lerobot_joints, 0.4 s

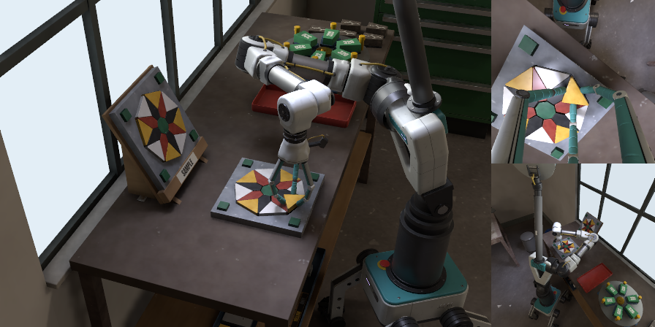R joints 121 23 -79 130 109 -95 44, 456 38 843, 0 0 -100, 43 90 0, 33, tips 0 -23 199, 20 12 199, -20 12 200. Torso joints 127. Base. Camera 854 1289 1974, -17 -77 -61, -98 22 -1
{"j1.pos": 121.2, "j2.pos": 23.5, "j3.pos": -78.7, "j4.pos": 130.0, "j5.pos": 109.0, "j6.pos": -94.8, "j7.pos": 43.8, "grip.pos": 19, "thumb_x.pos": 0.0, "thumb_y.pos": -22.5, "thumb_z.pos": 198.5, "index_x.pos": 19.8, "index_y.pos": 11.7, "index_z.pos": 199.4, "middle_x.pos": -20.1, "middle_y.pos": 12.1, "middle_z.pos": 199.7, "t1.pos": 127.3, "forward.pos": 0.0, "left.pos": 0.0, "turn_left.pos": 0.0}

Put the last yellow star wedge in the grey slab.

{"j1.pos": 121.3, "j2.pos": 23.5, "j3.pos": -78.7, "j4.pos": 130.0, "j5.pos": 109.0, "j6.pos": -94.8, "j7.pos": 43.8, "grip.pos": 21, "thumb_x.pos": 0.0, "thumb_y.pos": -24.6, "thumb_z.pos": 198.7, "index_x.pos": 21.2, "index_y.pos": 12.3, "index_z.pos": 199.6, "middle_x.pos": -21.2, "middle_y.pos": 12.3, "middle_z.pos": 199.9, "t1.pos": 127.4, "forward.pos": 0.0, "left.pos": 0.0, "turn_left.pos": 0.0}
